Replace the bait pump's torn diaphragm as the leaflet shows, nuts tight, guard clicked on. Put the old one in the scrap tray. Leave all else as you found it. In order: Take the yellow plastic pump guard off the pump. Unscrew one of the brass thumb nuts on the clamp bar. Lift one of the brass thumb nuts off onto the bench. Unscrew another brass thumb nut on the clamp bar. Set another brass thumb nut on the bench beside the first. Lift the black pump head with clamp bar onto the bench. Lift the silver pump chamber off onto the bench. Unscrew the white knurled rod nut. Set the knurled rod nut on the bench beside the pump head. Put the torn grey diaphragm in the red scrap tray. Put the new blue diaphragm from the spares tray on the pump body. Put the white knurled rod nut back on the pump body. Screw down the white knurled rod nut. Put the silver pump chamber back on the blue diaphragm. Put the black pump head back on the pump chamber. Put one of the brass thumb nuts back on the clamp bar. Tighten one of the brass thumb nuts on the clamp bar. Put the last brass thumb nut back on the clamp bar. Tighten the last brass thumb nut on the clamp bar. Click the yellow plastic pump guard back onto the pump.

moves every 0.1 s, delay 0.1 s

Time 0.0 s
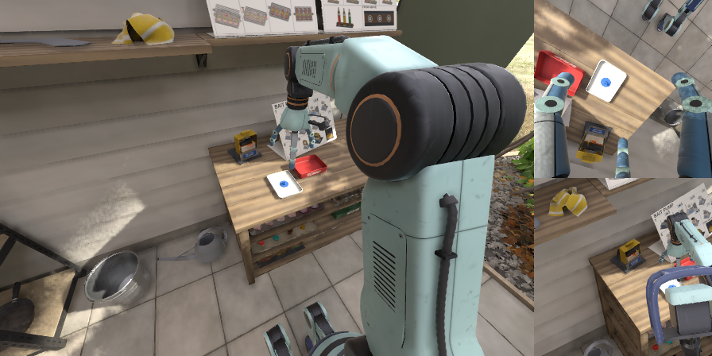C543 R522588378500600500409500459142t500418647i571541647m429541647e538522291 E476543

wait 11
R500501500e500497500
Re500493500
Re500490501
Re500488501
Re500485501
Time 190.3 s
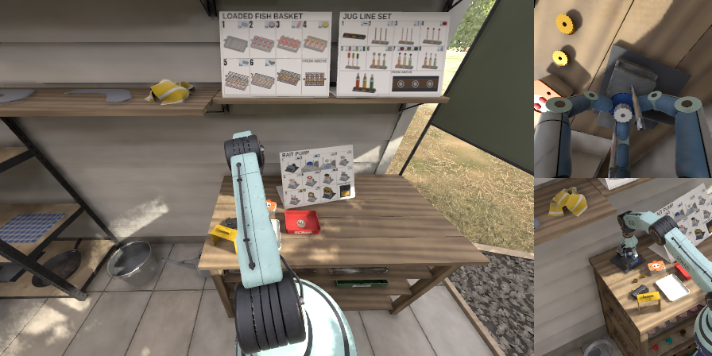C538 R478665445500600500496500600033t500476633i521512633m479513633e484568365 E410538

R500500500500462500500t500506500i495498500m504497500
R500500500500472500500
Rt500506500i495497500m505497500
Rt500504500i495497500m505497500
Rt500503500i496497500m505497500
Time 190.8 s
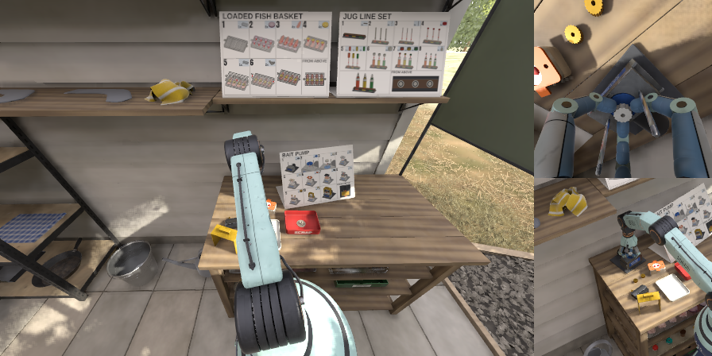C538 R478665445500600500460500592022t500482633i516510633m483510633e484568365 E410538

R500500500500500500500t500499499i499499499m501499499
Rt500505496i492495494m509495494
Rt500511492i484491487m516491487
R500500500500504500500t500515489i479488482m521488481
R500499500500521500500t500514490i480489483m520488483
R500499500500536500500t500512492i482490486m518490486
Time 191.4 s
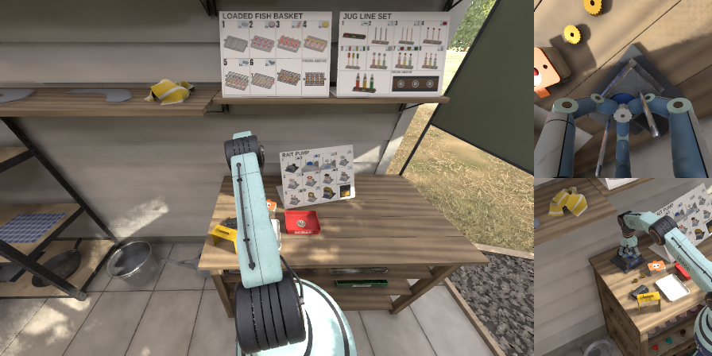C538 R478665445500600500462500592017t500484631i514508632m485508632e484568365 E410538

R500499500500528500500t500510493i483493488m515490488
Rt500507496i488496493m509492493
Rt500502499i495500498m502496498
Rt500499500i499502500m498499500
R499499500t500497500i501503500m496500500
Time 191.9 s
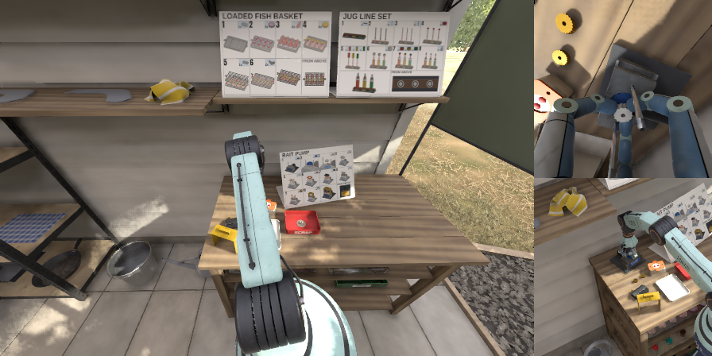C538 R478665445500600500496500600018t500483631i516505632m488512632e484568365 E410538

Rt500495500i503504500m495501500
Rt500493501i505506500m493500500
Rt500495500m494500500
Rt500498501
Ri501501500m499500500
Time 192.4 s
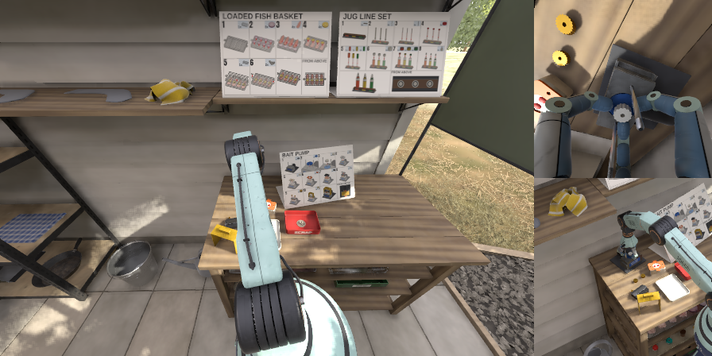C538 R478665445500600500496500600032t500476632i521511632m480512632e484568365 E410538

hold
hold
R500490500
R500479500
R500472499
R500470499t500494500i505503501m495503501
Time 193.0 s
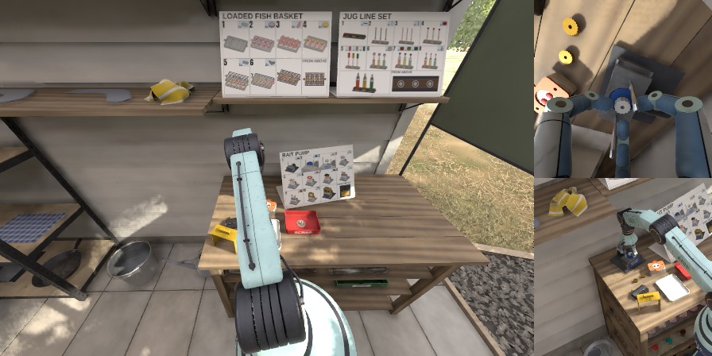C538 R478659445500600500496500600032t500476633i521512632m479512632e485566364 E410538

R500469500t500490505i515509512m484509512
R501468500t500478513i521513513m478512513
R505474496500498500500t500466512i530518511m469517511
R509479492500496500500t500470508
R514488487500494500500
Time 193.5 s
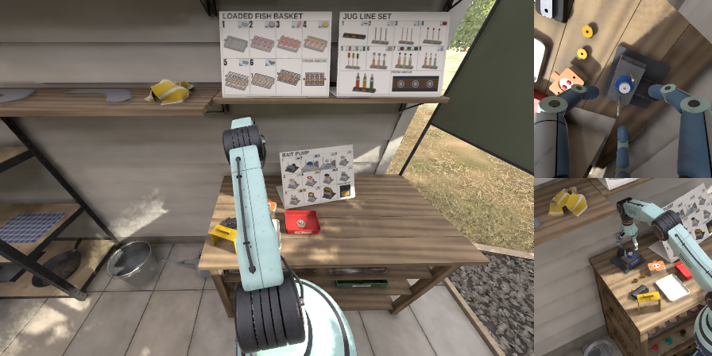C538 R479643444500600501494499600092t500447646i547527646m453527646e486559360 E410538

R519493483500491500500
R521496481499490500500
R521496481499490499500
R521497481500490499500
R521498481500490500500
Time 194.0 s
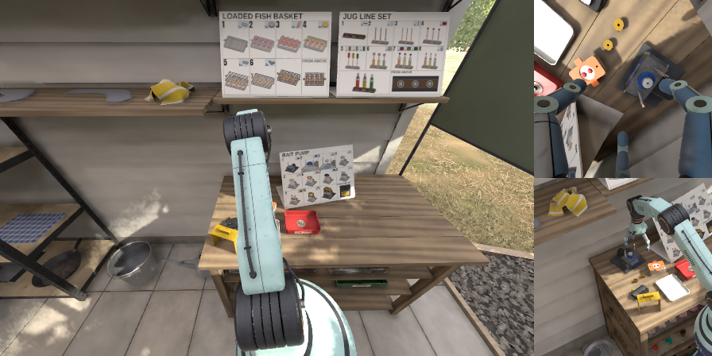C538 R489640435500600500477500597113t500435647i556532646m444532646e489548353 E410538

R522499481499490500500
R521501482499490500500
R519507483500490500500
R517513485500489500500
R512519490500488499500
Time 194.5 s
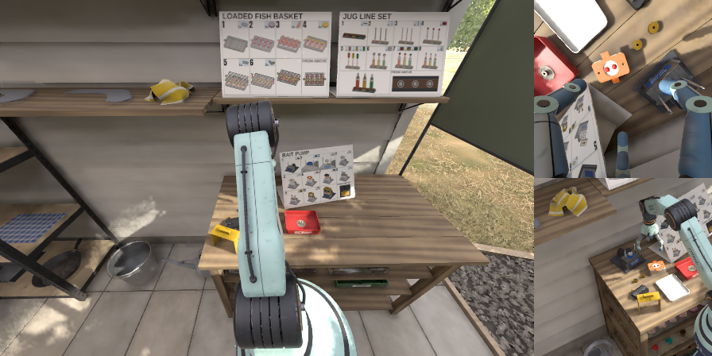C538 R501642425500600500459499591113t500435647i556532646m444532646e493540347 E410538

R507525494500488499500
R503529497499489500500
R501529500500490500500
R500529500500490500500
R500527500500491500500
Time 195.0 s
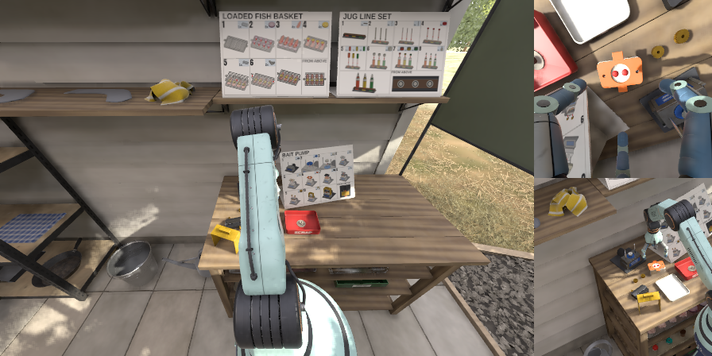C538 R503656423500600500440500580113t500435647i556532646m444532646e494543350 E410538

R501524499500492500500
R501519500500493500500
R500510500
hold
hold
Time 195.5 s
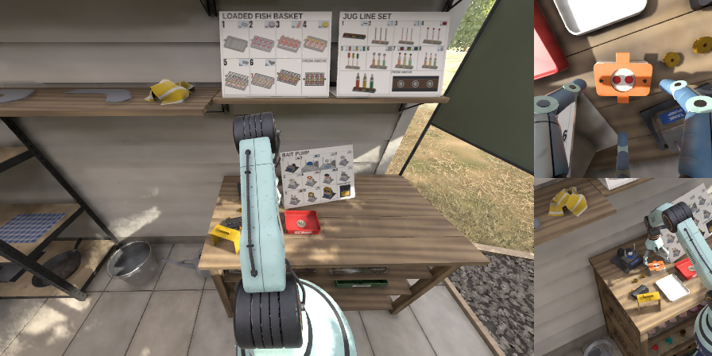C538 R504665422500600500432500573113t500435647i556532646m444532646e494548354 E410538

R500500500
R500502500
R500508500
R500515501501499500500
R500518501
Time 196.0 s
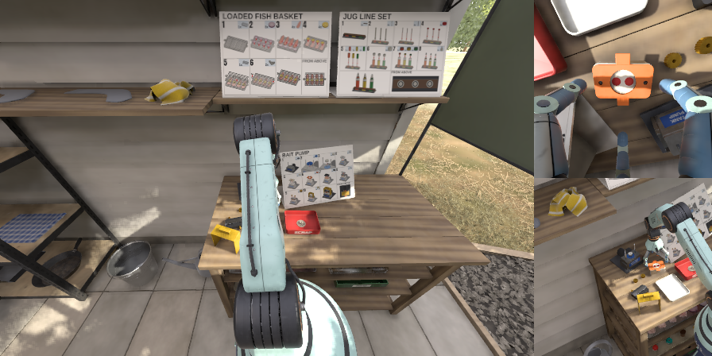C538 R504668422500600500432500573113t500435647i556532646m444532646e494549355 E410538

R500518500500500500500
R500516500
R500512500t500507500i494497500m506497500
R500507500t500513500i489494500m511494500
Ri489494500m511494500
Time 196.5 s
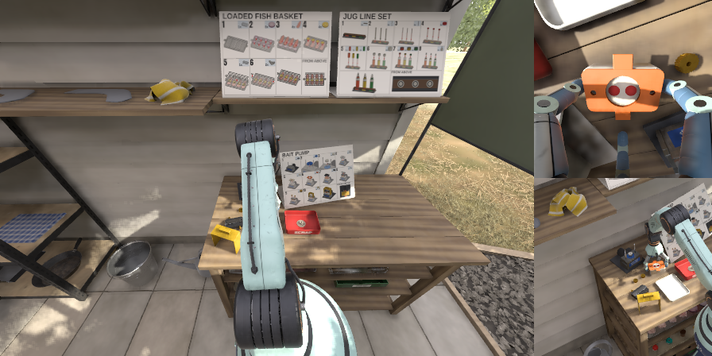C538 R504676422500600500431500573107t500439647i553531646m446531646e494554358 E410538

Rt500496500i489493500m511494500
R499500500t500498500i496496500m502499500
R499500500500499500500t500504500i491492500m506497500
Rt500515500i489491499m511494499
R500500499500499500500i489490499
